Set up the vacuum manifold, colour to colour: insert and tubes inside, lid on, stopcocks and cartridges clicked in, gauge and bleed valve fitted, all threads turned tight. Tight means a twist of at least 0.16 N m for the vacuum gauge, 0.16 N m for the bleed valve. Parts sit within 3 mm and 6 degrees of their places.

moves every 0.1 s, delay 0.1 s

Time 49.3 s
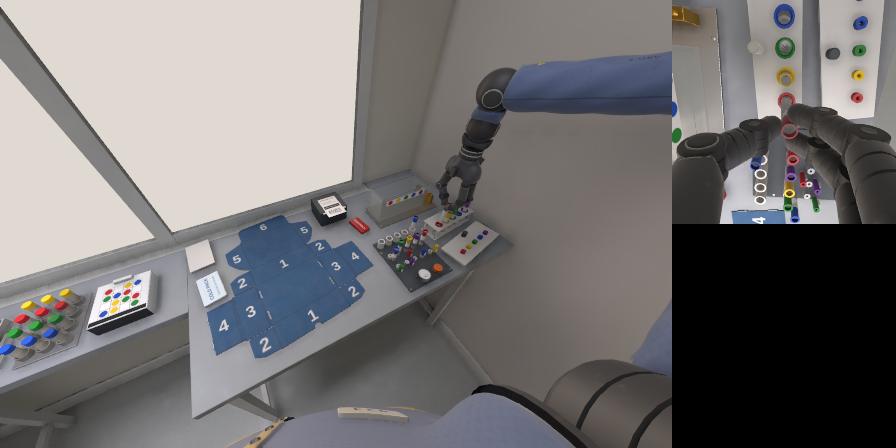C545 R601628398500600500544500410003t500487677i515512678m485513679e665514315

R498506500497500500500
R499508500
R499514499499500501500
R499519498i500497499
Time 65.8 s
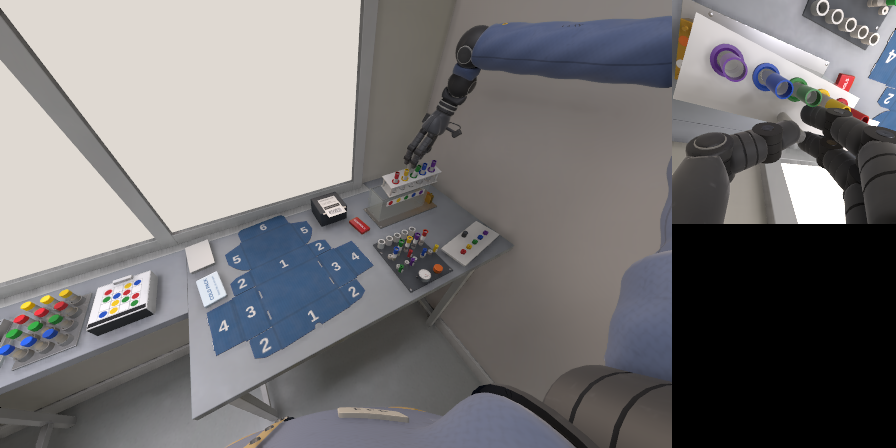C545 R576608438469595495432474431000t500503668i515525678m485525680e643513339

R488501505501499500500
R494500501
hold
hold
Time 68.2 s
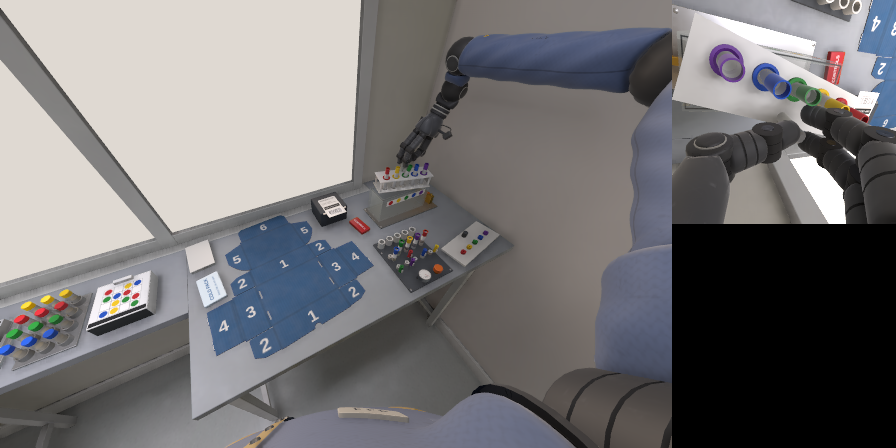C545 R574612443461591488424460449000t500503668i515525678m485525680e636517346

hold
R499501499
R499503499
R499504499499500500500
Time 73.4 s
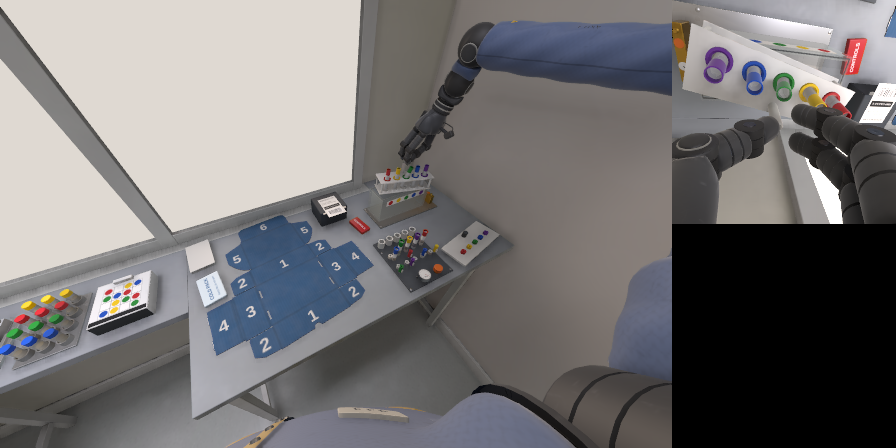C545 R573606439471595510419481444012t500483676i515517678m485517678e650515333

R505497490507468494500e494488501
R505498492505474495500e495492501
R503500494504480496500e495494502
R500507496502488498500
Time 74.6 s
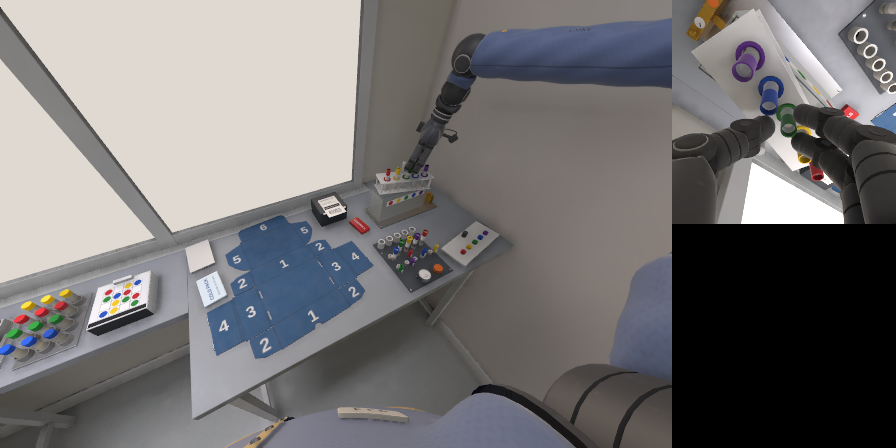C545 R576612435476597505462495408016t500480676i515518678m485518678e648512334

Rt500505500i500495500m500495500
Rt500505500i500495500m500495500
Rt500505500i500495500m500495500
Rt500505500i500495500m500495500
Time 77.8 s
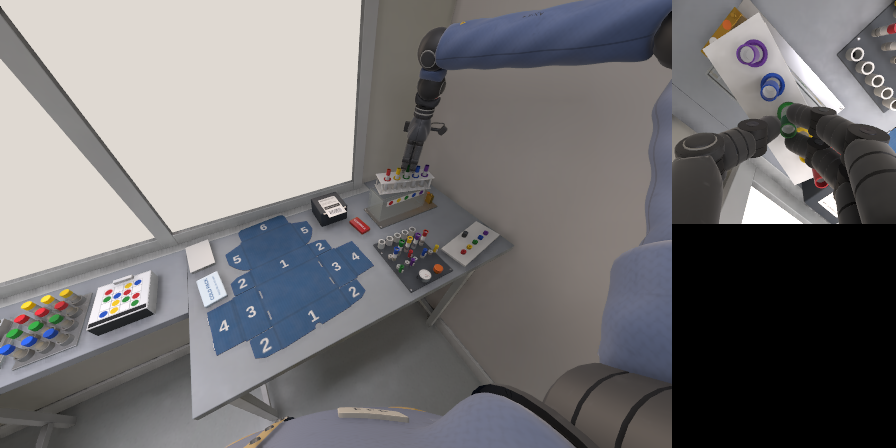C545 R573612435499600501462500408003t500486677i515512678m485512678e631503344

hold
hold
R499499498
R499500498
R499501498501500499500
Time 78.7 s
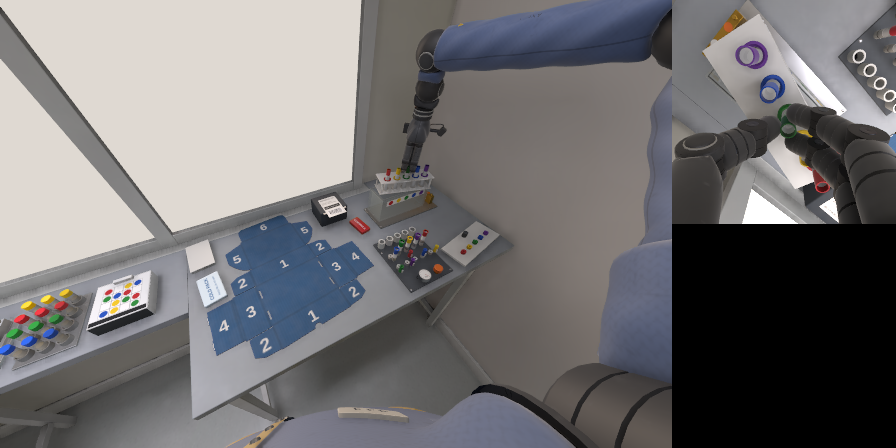C545 R573613435501600501462502408003t500486677i515512678m485512678e631504344

hold
Rt500502499i500499499m500499499
Rt500498500i500503500m500503500
Rt500494500i500507500m500507500
Rt500492500i500508500m500508500
hold
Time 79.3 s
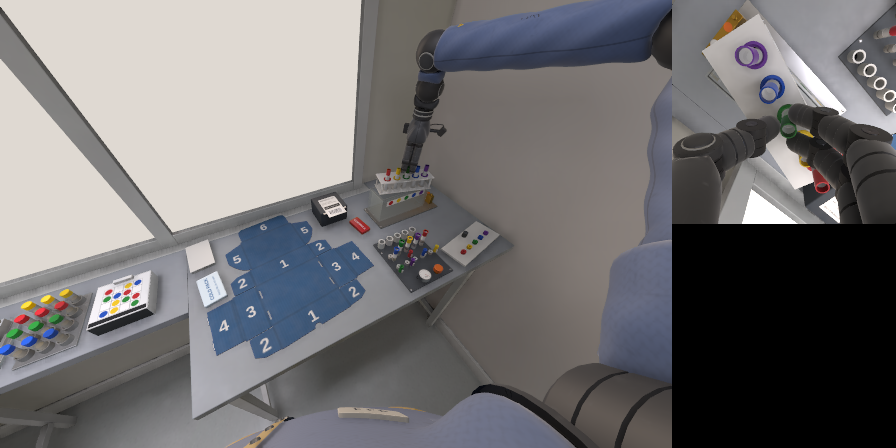C545 R573613435501600501462502408008t500484677i515514678m485515678e631504344

hold
hold
hold
R499494498e497496500
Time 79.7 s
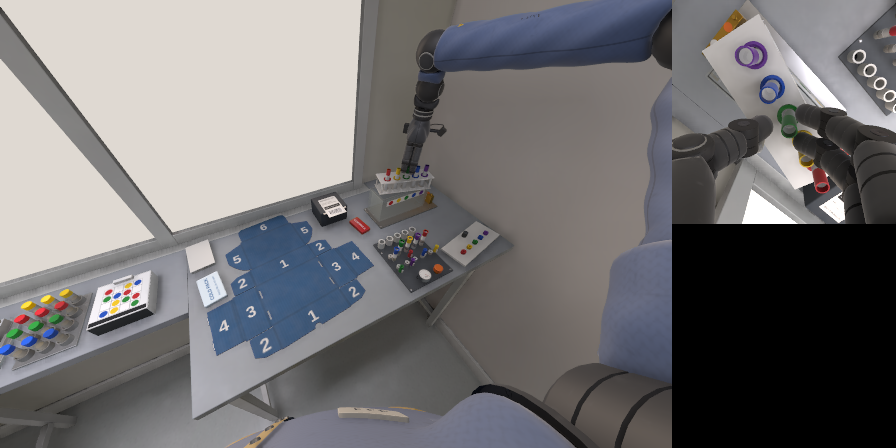C545 R573613435501600501462502408020t500478677i515520678m485520678e631504344

R499487498e497494499
R498482499500502501500
R499484500500505502500
R500488502500512504500
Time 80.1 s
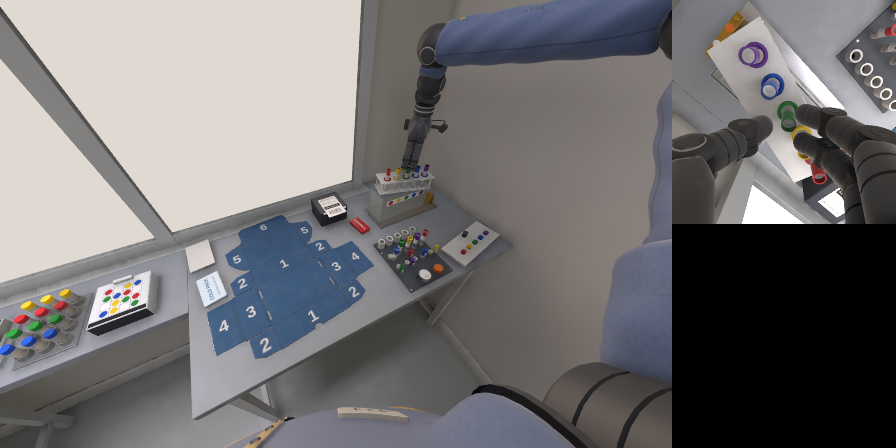C545 R573609435500600501461501408020t500478677i515520678m485521678e631501343

R500494504500522508500
R500498505499530512500
R501500506499534514500e526525492
R501500506499535514500e528525489
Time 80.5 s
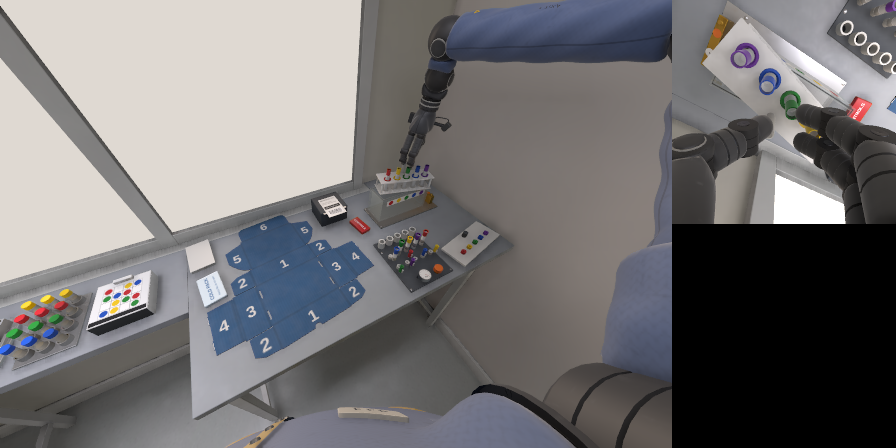C545 R573606437490599503436496423020t500478677i515520678m485521678e637506341

R500499505499534514500e528525487
R499499504499529512500
R499499504500523510500
R498504502500516507500
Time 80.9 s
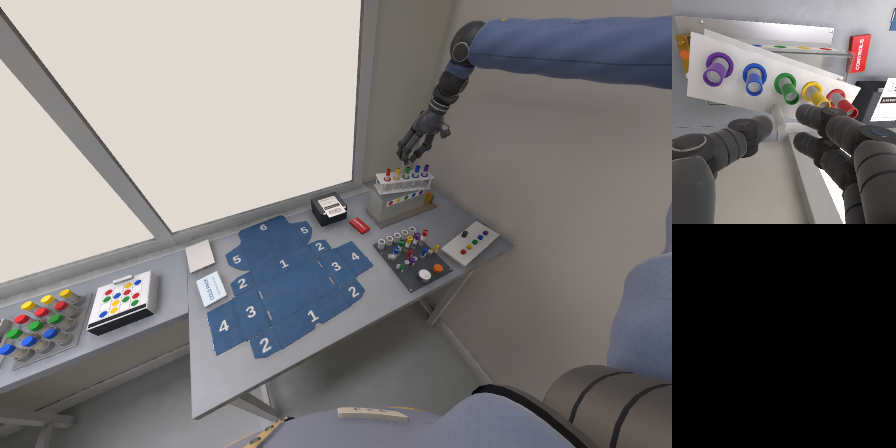C545 R573606440475596510410480461020t500478677i515520678m485521678e647514336

R499511500500508503500
R499515499500503501500
R499514499
R499509499
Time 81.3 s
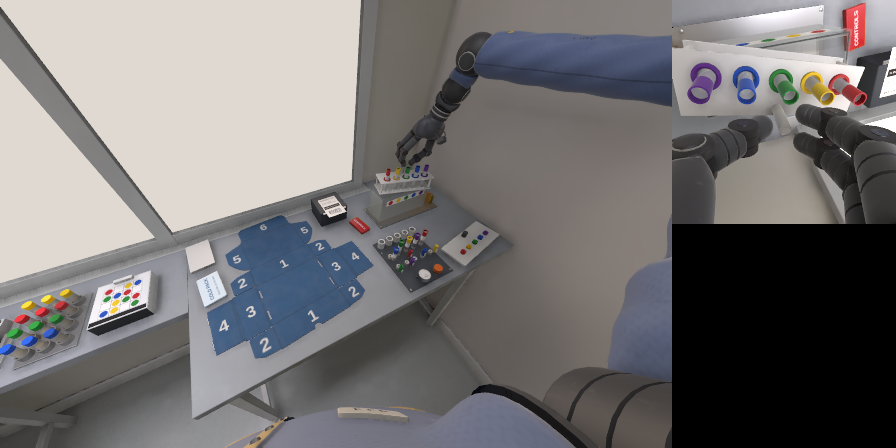C545 R573611441471595514406475476020t500478677i515520678m485521678e651520334

R499503498
hold
hold
R499498499
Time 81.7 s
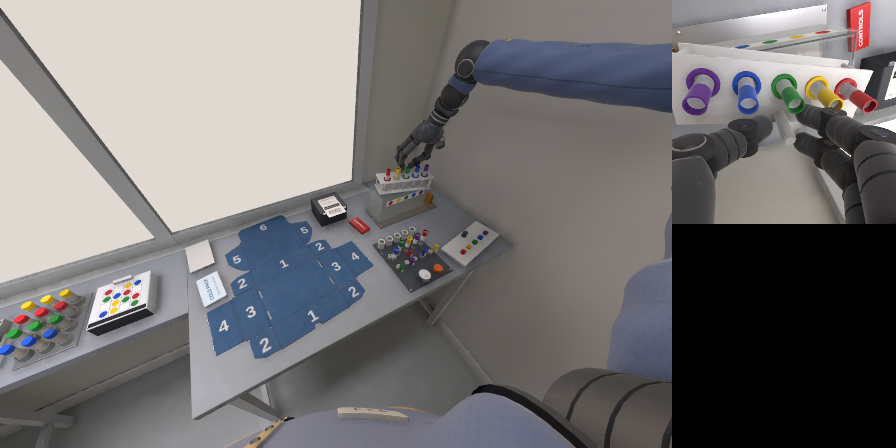C545 R573614441471595514406474476021t500478677i515520678m485521678e652522334

Rt500510500i500504500m500480493
hold
Rm500479491
Rt500510498i500504500m500479489
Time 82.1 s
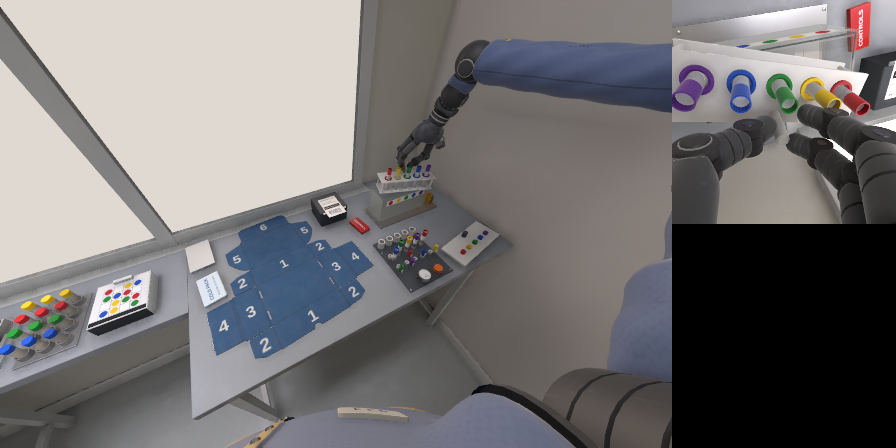C545 R573614441471595514406474476013t500482678i515522678m485512676e652522334

Rt500515496i500505500
Rt500520494i500507501
Rt500523491
Rt500525488
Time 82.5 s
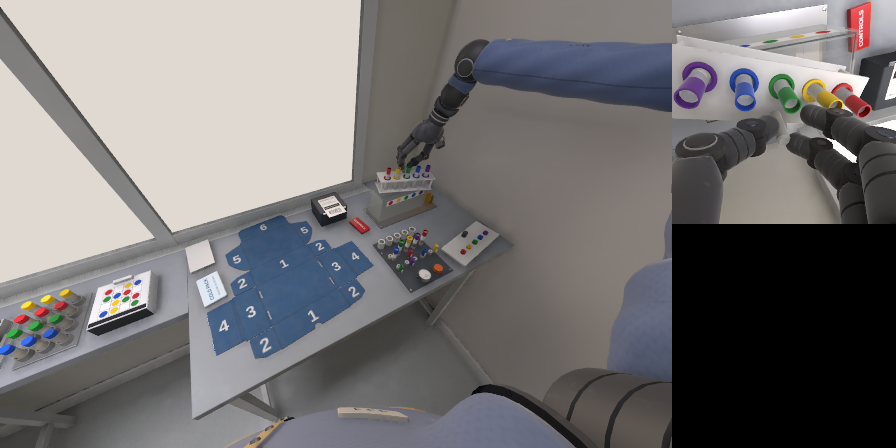C545 R573614441471595514406475476012t500485679i515526678m485513676e651521334

Rt500524486i500501501m500477489
hold
Rt500500499i500495500
Rt500499499
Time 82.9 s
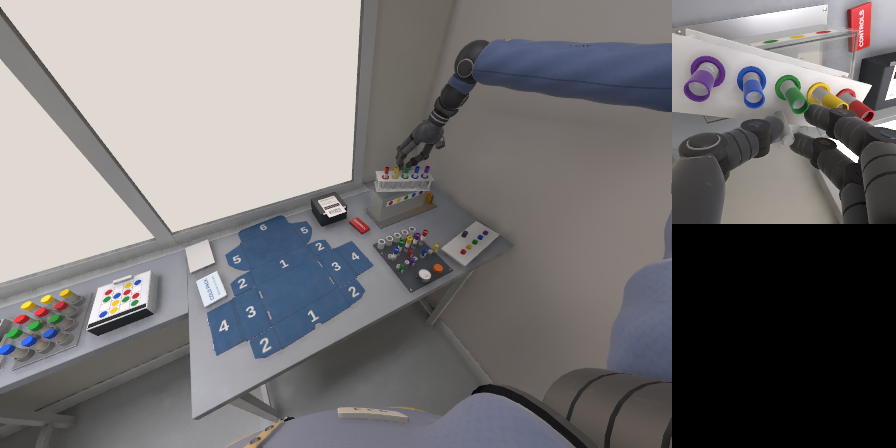C545 R573614441471595514406475476011t500489677i515529679m485516676e651522334

Ri500497499
R499497499t500507497i500499499
R499496499t500513496i500500499
R499495499t500518494i500501499
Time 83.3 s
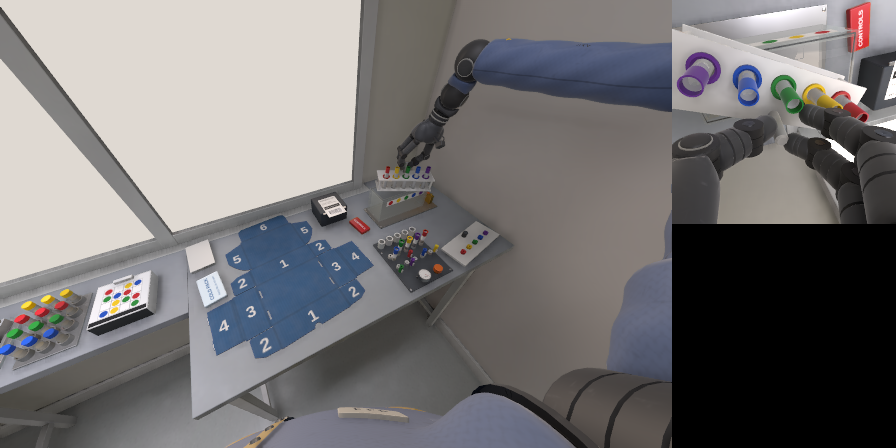C545 R573613441471595514406475476013t500482678i515523678m485510675e651521334

R499494498
R499494498
hold
hold
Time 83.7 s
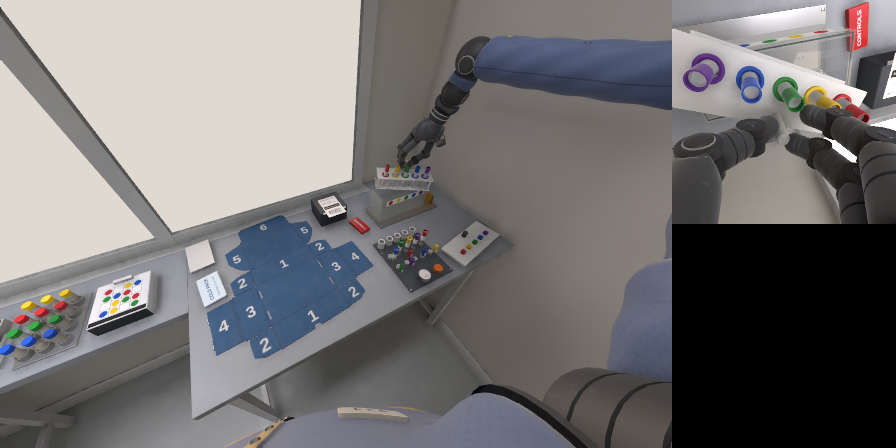C545 R573612441471595514406475476011t500484678i515524677m485511675e651521334

hold
R498498499500498500500
R498498499499497500500
R497498499499496500500
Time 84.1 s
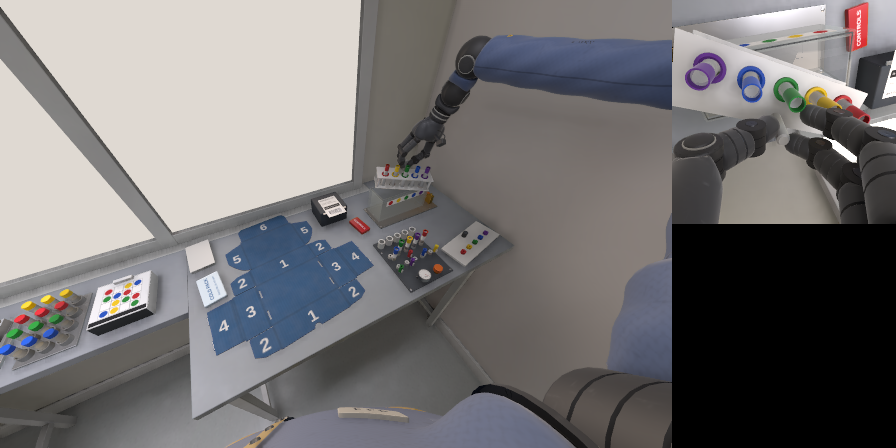C545 R573612441471595514407475475011t500484678i515524677m485511675e651521334

R497498499499496499500
R497498498499495499500
R497498499498495499500
R498498499498496499500
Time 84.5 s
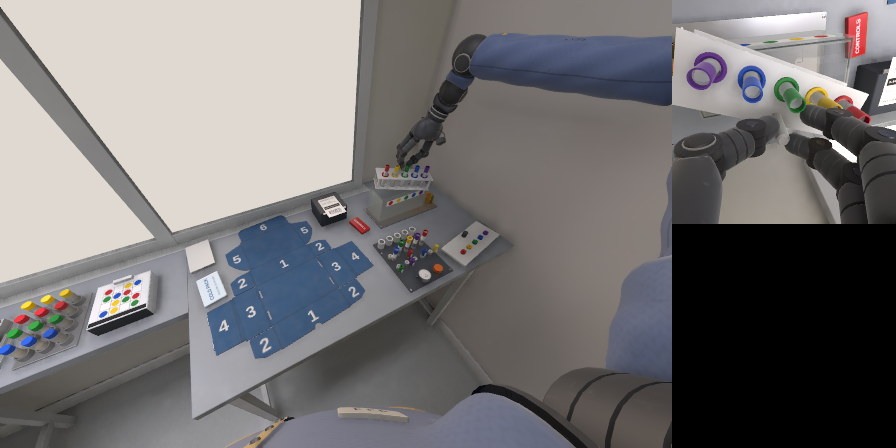C545 R572612441471595510408475469011t500484678i515524677m485511675e649520336

R497498499499496499500
R497498498499496499500e491495506
R497498498499495499500
R497497499498495499500
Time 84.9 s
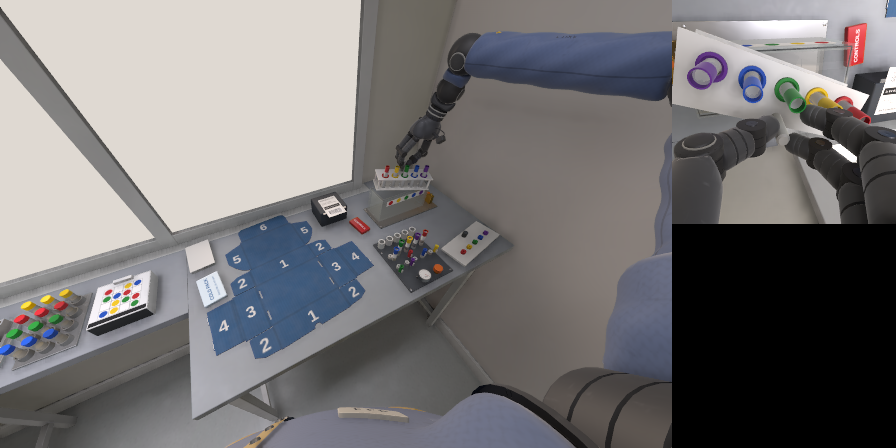C545 R571612441472596506410476464011t500484678i515524677m485511675e645518338

R498497499498496499500
R497498499499496499500
R497498499499496499500
R498498499498496499500
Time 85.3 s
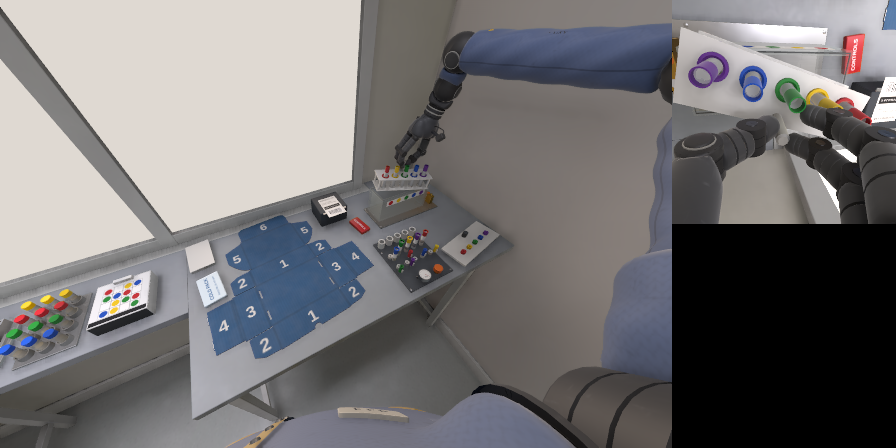C545 R571612441473596502412476459011t500484678i515524677m485511675e642516341

R498498498499496499500
hold
R499498498500499500500
hold
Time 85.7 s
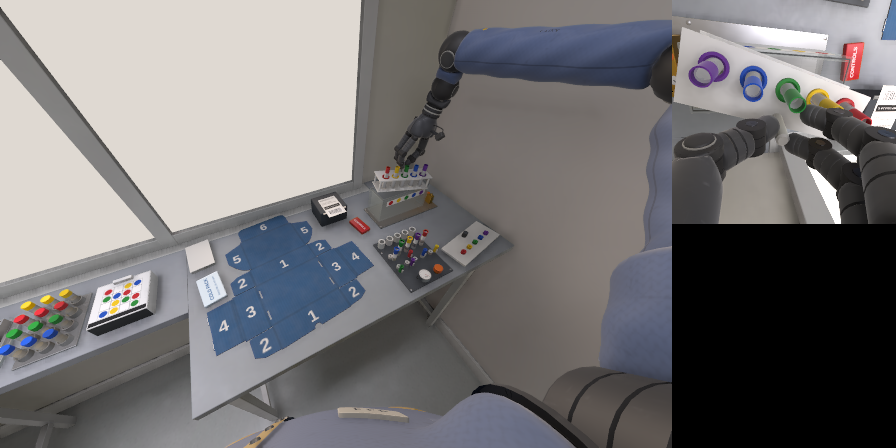C545 R570612441475597499414477455011t500484678i515524677m485511675e640514342

R499498499
hold
R498498499
R498499498500499499500
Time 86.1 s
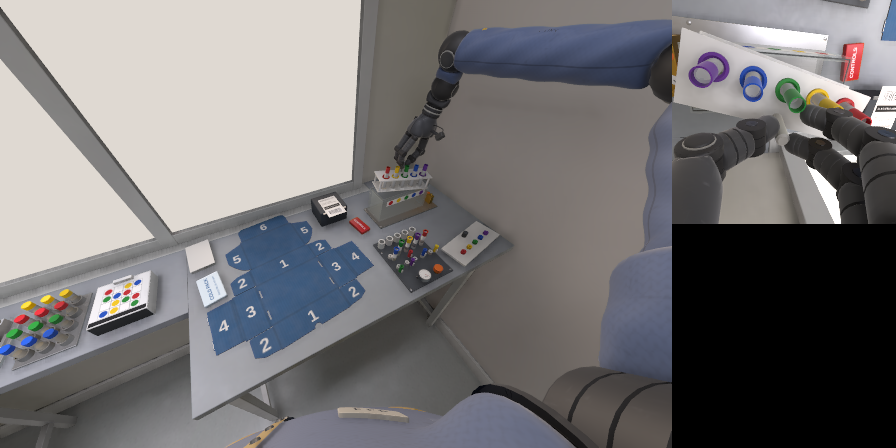C545 R570612441474597499414477455011t500484678i515524677m485511675e639514343

R499500498500499498500
R499500499500498498500
R499500499501498498500
R499500498
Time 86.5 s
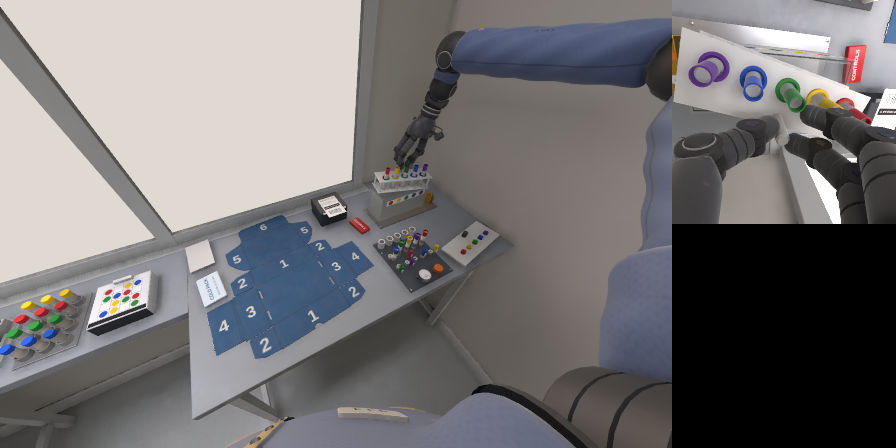C545 R570612441477597499414479453011t500484678i515524677m485511675e638514344

R499500498500499499500
R499500498500499498500
hold
hold
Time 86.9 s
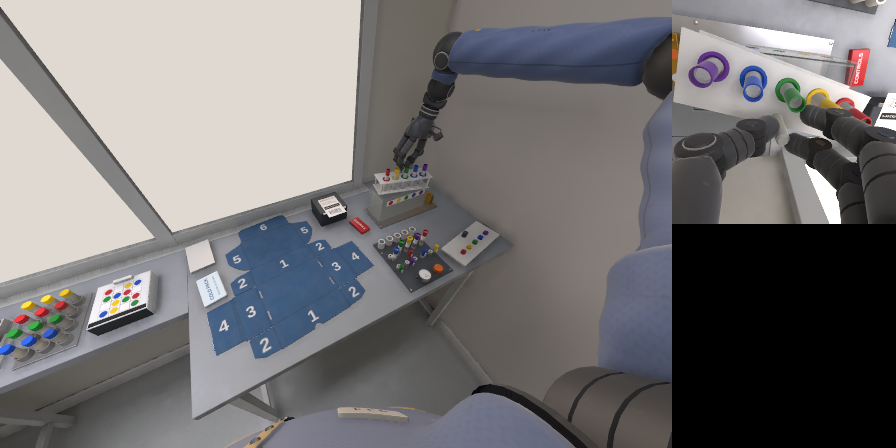C545 R570613441479598499415481452011t500484678i515524677m485511675e637513344

hold
Rt500502500i500500501m500490496
Rt500501500i500499500m500499500
R498497498t500499500i500502500m500501500
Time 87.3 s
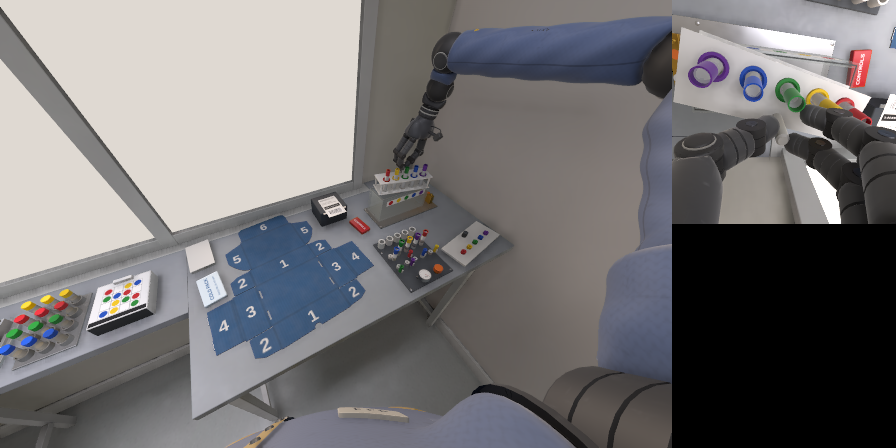C545 R570613441480598499414482452012t500484678i515524677m485511675e637513344

R498496498t500498499i500503500m500503500
R498490498i500502500
R498484498i500499499
R498482498i500496500
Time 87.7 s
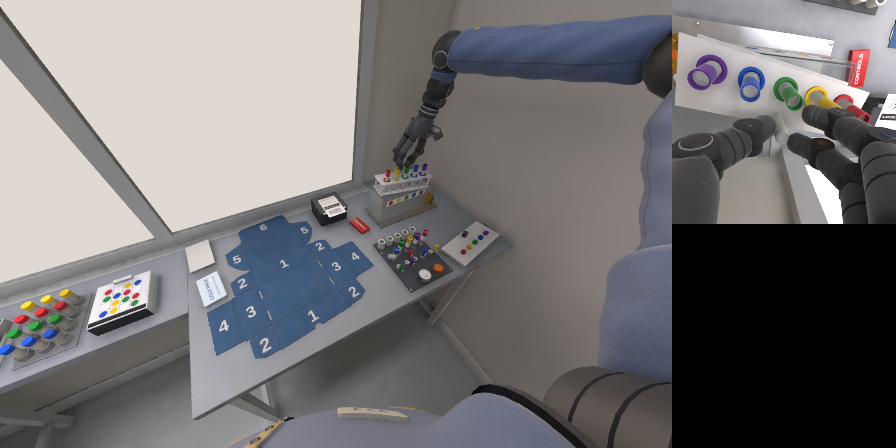C545 R570612441480598499414482452017t500481678i515526677m485514676e637513344

R499484499i500494500
R499490499t500496500i500494501m500503501
Rt500496499i500497500m500504501
Rt500498499i500499500m500505502
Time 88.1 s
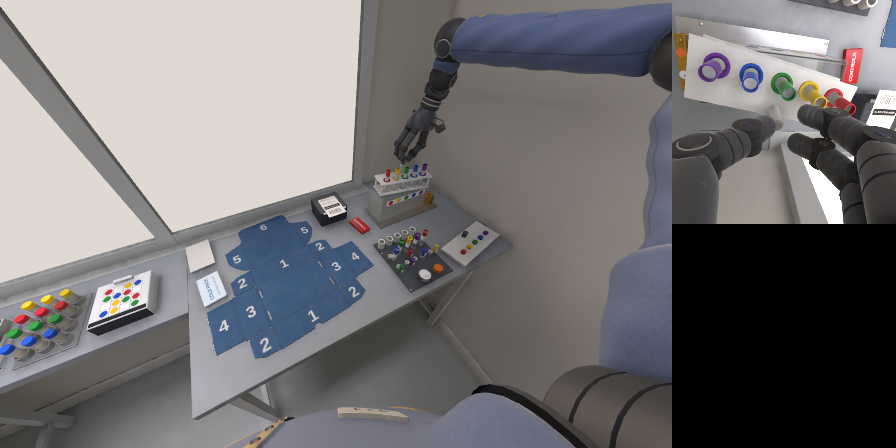C545 R570606441479598499414482452016t500480678i515521677m485515676e636510344

hold
Ri500513501
Ri500519503
Ri500524504
